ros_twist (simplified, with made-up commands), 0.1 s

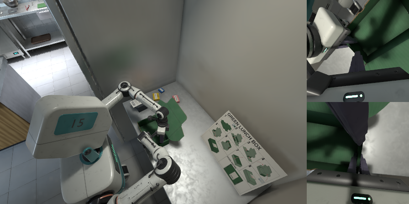R 387 41 23, 26 0 -96, 2 -100 0, 10. L 440 48 89, -13 -23 -96, 54 80 -26, 0. Base. Camera 252 -331 1066, 22 58 -78, 91 -41 -4

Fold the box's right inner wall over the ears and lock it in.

right_twist: {linear: {x: -0.002, y: 0.006, z: 0.000}, angular: {x: 0.00, y: 0.00, z: 0.00}}
right_gripper: {position: 0.000}
left_twist: {linear: {x: 0.001, y: -0.004, z: 0.140}, angular: {x: -0.05, y: -0.07, z: -0.02}}
left_gripper: {position: 0.000}
cmd_vel: {linear: {x: 0.000, y: 0.000}, angular: {z: 0.00}}
